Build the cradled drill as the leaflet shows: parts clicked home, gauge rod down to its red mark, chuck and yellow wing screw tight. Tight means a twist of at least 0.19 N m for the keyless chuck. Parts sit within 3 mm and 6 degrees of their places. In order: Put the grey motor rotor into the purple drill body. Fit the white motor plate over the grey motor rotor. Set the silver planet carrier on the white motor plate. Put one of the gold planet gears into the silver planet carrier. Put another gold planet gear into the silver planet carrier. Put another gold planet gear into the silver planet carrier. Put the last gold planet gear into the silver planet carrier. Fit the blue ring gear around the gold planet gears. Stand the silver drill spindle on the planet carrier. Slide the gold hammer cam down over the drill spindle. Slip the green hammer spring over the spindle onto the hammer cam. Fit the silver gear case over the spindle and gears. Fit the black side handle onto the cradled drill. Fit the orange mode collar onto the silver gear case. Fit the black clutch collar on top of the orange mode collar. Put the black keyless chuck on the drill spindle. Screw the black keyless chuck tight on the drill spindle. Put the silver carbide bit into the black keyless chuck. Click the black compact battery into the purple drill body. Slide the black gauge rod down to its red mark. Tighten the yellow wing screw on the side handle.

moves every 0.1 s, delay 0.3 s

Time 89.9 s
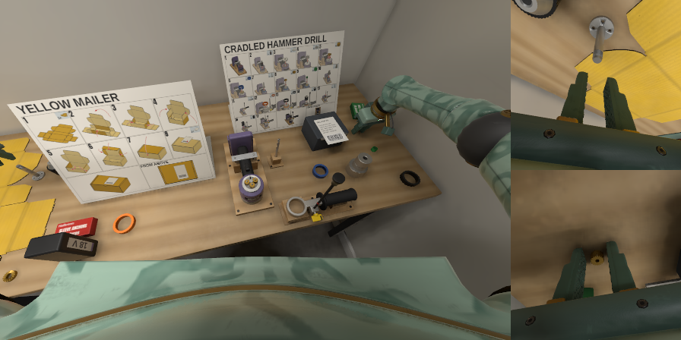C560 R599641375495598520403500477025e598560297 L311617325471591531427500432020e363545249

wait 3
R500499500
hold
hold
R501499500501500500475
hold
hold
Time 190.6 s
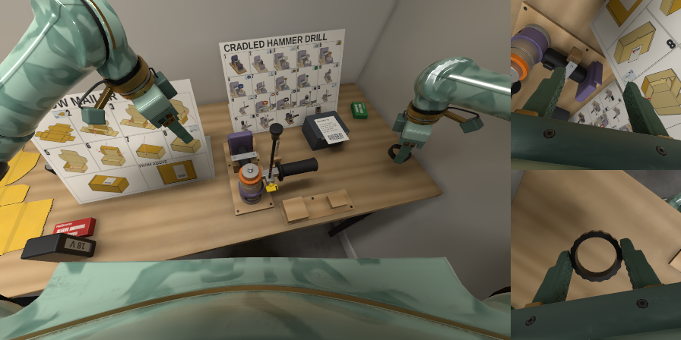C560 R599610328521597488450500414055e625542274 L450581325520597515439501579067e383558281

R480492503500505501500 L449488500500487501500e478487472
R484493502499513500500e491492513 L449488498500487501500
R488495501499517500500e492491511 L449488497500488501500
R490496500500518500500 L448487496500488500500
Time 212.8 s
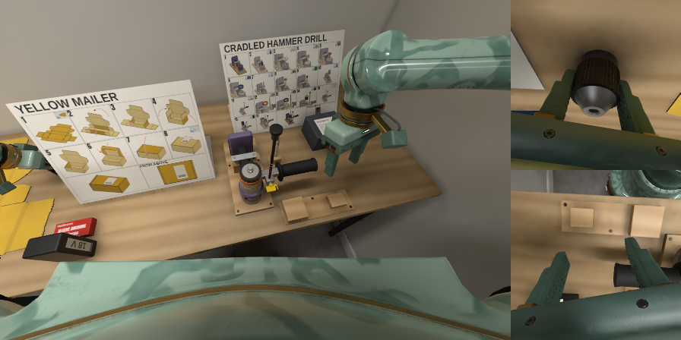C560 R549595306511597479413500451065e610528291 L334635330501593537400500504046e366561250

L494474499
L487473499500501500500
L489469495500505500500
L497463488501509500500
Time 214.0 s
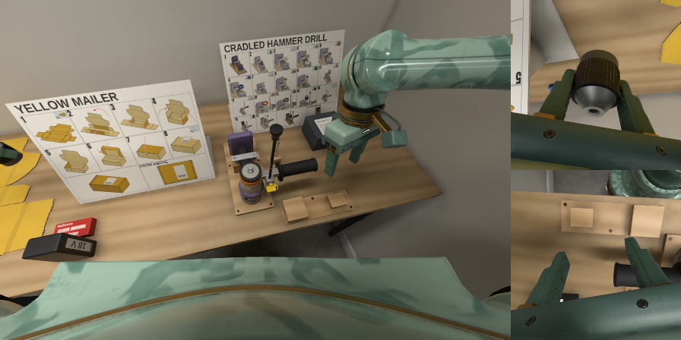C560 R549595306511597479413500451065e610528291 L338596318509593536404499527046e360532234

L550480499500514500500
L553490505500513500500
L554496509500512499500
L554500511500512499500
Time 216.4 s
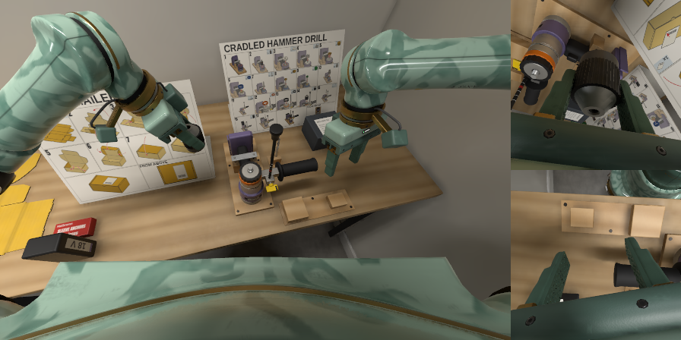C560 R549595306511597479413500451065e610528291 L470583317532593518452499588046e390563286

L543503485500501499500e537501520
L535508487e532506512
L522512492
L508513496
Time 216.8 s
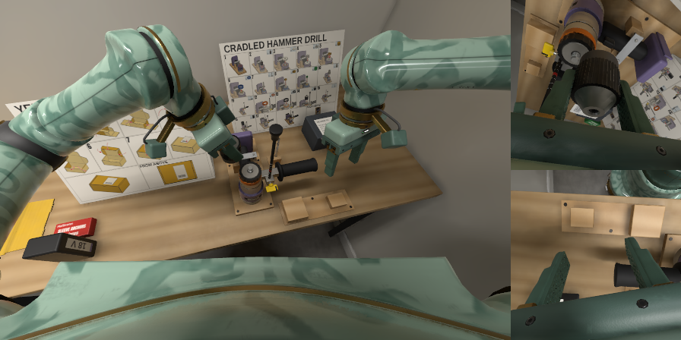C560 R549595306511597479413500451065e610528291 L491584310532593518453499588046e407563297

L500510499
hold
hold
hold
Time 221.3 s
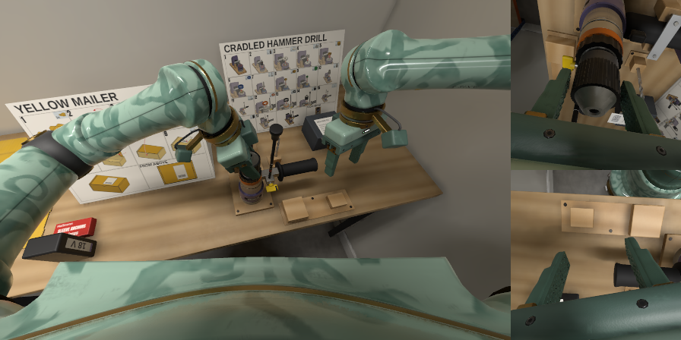C560 R549595306511597479413500452065e610528291 L497594308534593515461499592056e411568297

L500500501500489500500
L500500499500510500487
L500499497500533500500e489520488
L501499495499550500500
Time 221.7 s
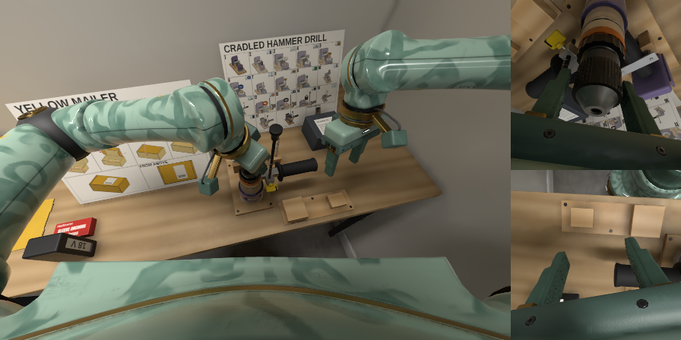C560 R549595306511597479413500451065e610528291 L497594309524593529423499564056e415561301

L500499495500558500500e492520488
L499499495500559499500e500515493
L498499496500559499500e507507499
L497498497500559499500e514500505
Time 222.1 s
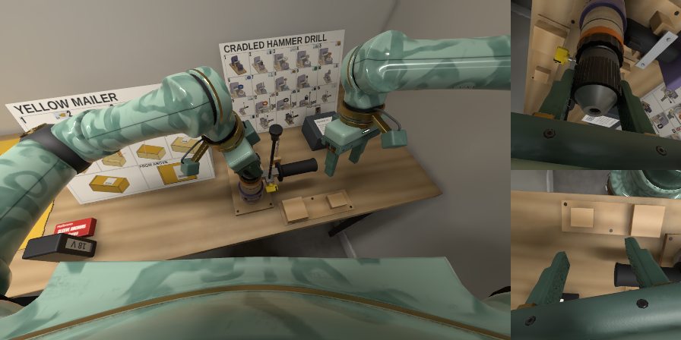C560 R549595306511597479413500451065e610528291 L497594308535593509477499597047e411569296

L496498497500557499500
L496498498500555499500
L497498499500546499500e522491511
L498498500500533499500
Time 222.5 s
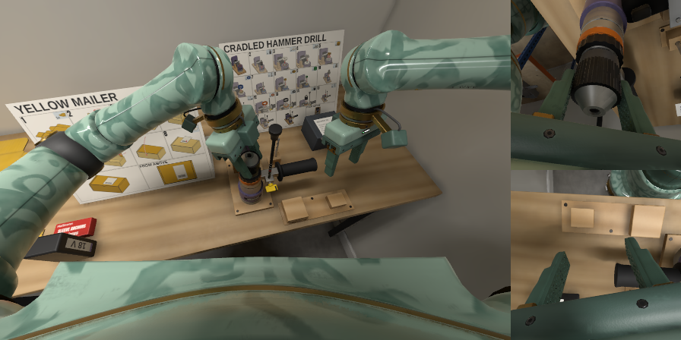C560 R549595306511597480413500452065e610528291 L497594306530593478560500580047e416570298

L499498501500512499500
L500498502500491500510
L501498503500468500509e485508492
L502499503500450500500
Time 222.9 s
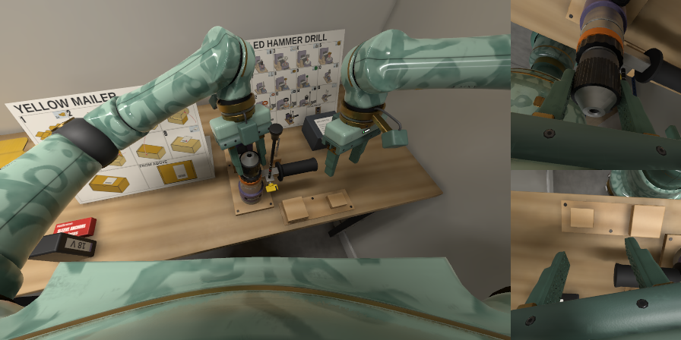C560 R549595306511597479413500451065e610528291 L496594305517593466590500544047e423567301

L502500502500443500500e476509488
L501499503500442500500
L501500503500441500500e485499495
L500500503500442500500
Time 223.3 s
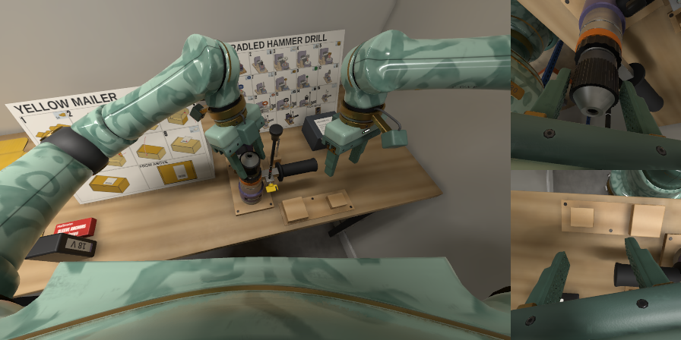C560 R549595306511597479413500451065e610528291 L497594306531593480555500584056e417570298

L500500503499443500500e500488506
L500499503499446500500
L500500502500455500500e513480513
L499500502500467500500
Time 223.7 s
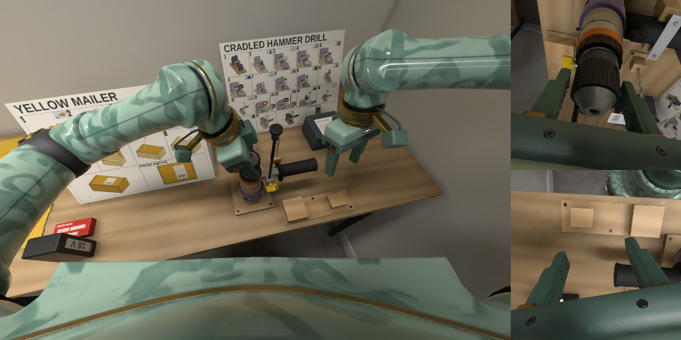C560 R549595306511597479413500452065e610528291 L497594308534593515461499592056e411567297

L499499500499488500500
L500499499499509500487
L500500498500532500500e489520488
L500500497500550500500
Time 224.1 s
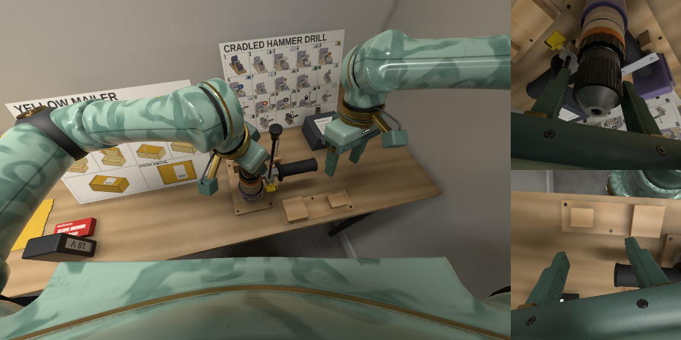C560 R549595306511597479413500451065e610528291 L497593309524593529423499564056e414561301

L500500495500558500500e492520488
L499499496500559499500e500514493
L499499496500559499496e508507499
L498499497500559499500e515501505
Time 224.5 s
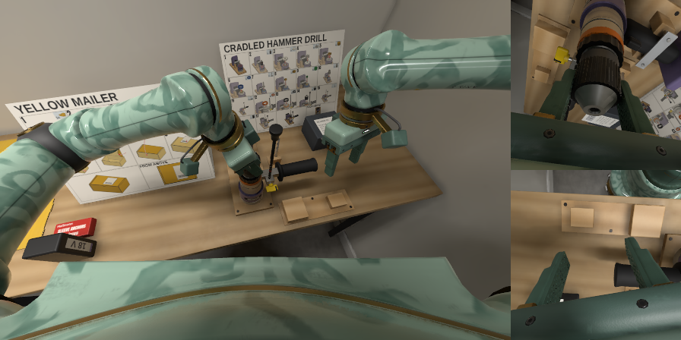C560 R549595306511597479413500451065e610528291 L497594308536593509477499597047e411569297

L498499497500558499500
L497499498500555499500
L498499499500545499500e522491510
L498499500501534499500
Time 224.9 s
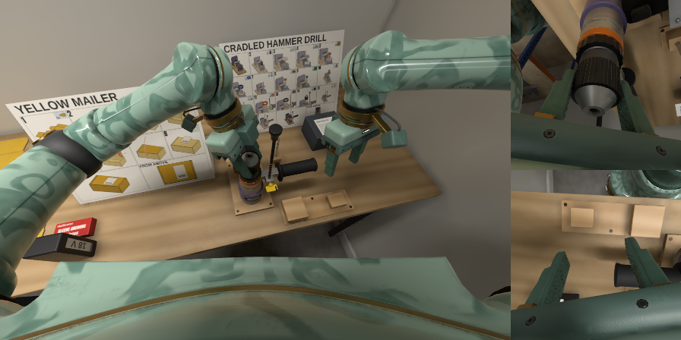C560 R549595306511597479413500452065e610528291 L497594306530593477560500580046e416570298

L499499500501519499500
hold
hold
hold
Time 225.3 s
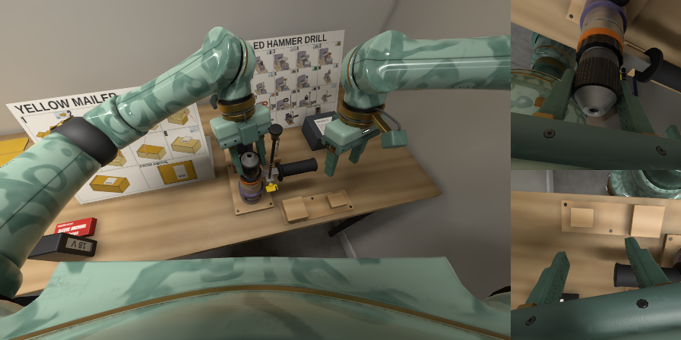C560 R549595306511597480413500451065e610528291 L496594305515593465592500540046e423566302

L500499501501493500510
L501499502501483500500
L502499502500466500500e484510492
L502500502500451500500
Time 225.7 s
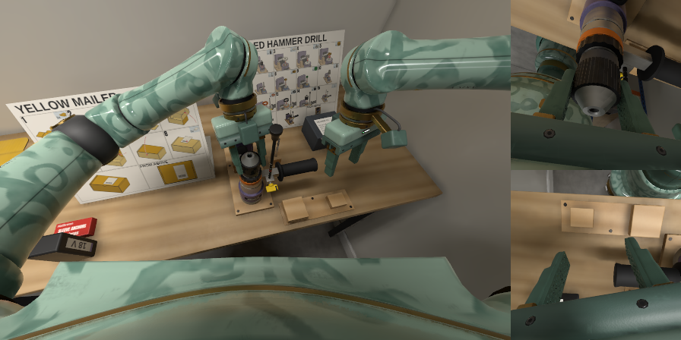C560 R549595306511597479413500451065e610528291 L496594305516593466590500543048e423566301

L501500502500443500500e476510488
L501499502500441500500
L501499503500441500500e485499495
L501500504500442500500
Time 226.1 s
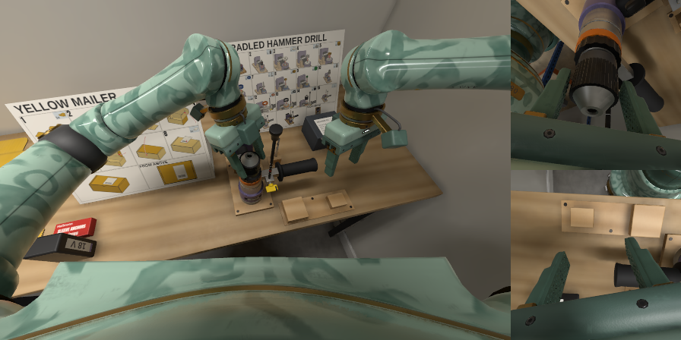C560 R549595306511597479413500452065e610528291 L497594306531593480555500584056e417569299

L500500503500443500500e500488506
L500499503500446500500
L500500502499455500500
L499500502499467500500e511483510
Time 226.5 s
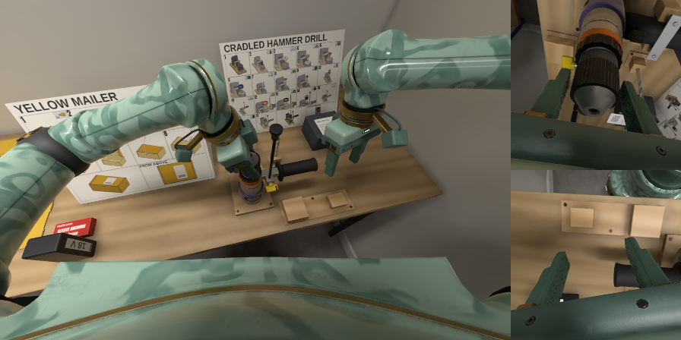C560 R549595306511597479413500452065e610528291 L497594308534593516461499592056e411567297

L499500500500488500500
L500499499500509500486
L500499497499533500500
L500499497500550499500e486524485
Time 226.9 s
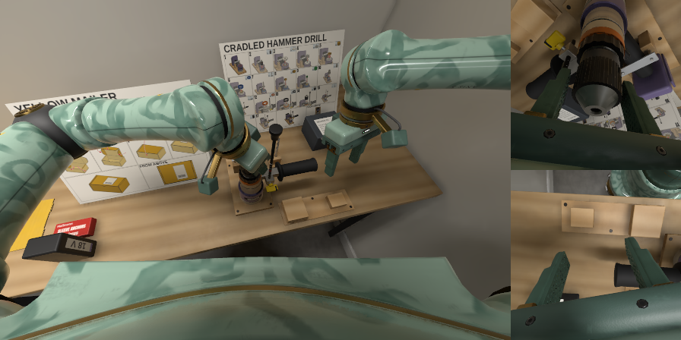C560 R549595306511597479413500451065e610528291 L497594309523593529423499564056e414561301

L500499495500557499500
L499499496500559499500e500514493
L498499496500560499500e508508499
L497499497500559499500e515501505
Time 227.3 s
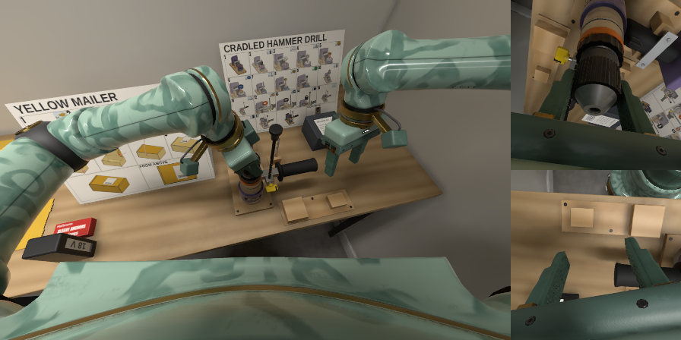C560 R549595306511597479413500452065e610528291 L497594308535593513466499594047e411566298

L497499497500557500500
L497499498500554500500
L497499499500546499500e522492510
L498499500501533499500
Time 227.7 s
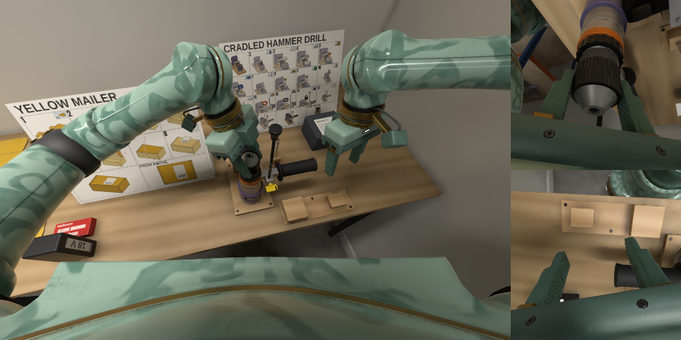C560 R549595306511597480413500451065e610528291 L497594306532593481552500586047e414570297

L499499501501512499500
L500499501501491499510
L501499502500468500509
L502499503500450500500e477510489
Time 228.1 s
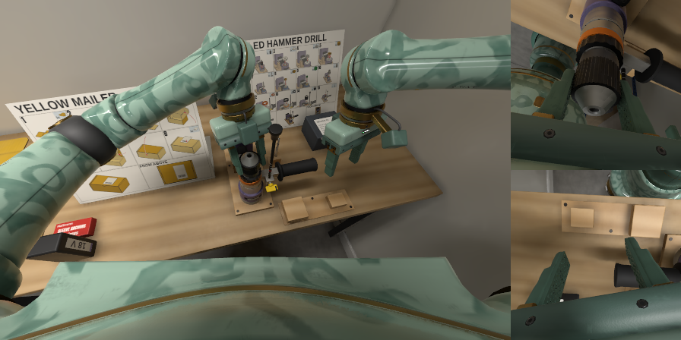C560 R549595306511597479413500451065e610528291 L496594305517593466590500544047e422566301

L502499503500442500500
L502500502500442500500e480505490
L501500503500442500500
L501500503500442500500e492494500
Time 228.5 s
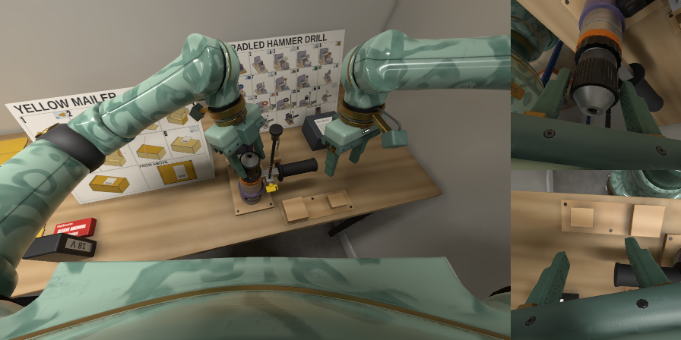C560 R549595306511597479413500452065e610528291 L497594306531593480554500584056e416568299

L500500504499443500500
L499500503499445500500e509482512
L499499502500454500500
L499499501500467500500
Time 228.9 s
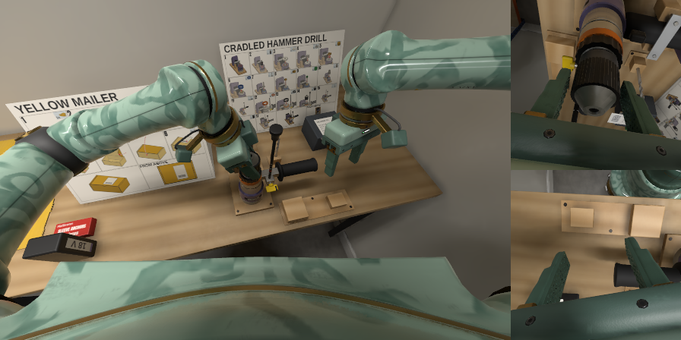C560 R549595306511597479413500452065e610528291 L497594308534593515461499592056e410566297

L500499500500488500500
L500500499500510500487
L500500498499533500500e488520488
L500499497499550500500
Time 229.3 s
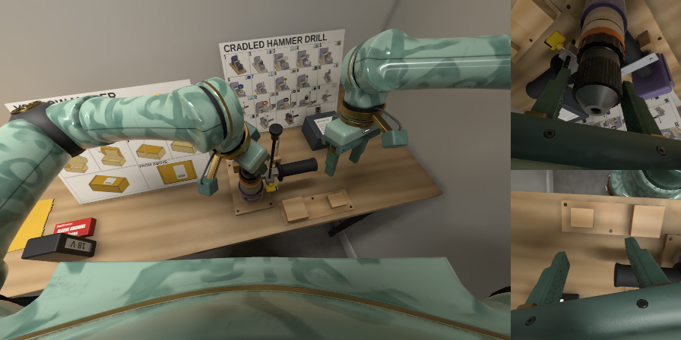C560 R549595306511597479413500451065e610528291 L497593309524593530423499564056e414559302

L501499496500557499500e492520488
L499499496500559499500e500514493
L498499496500560499496e508507499
L498499497500559499500e515501505
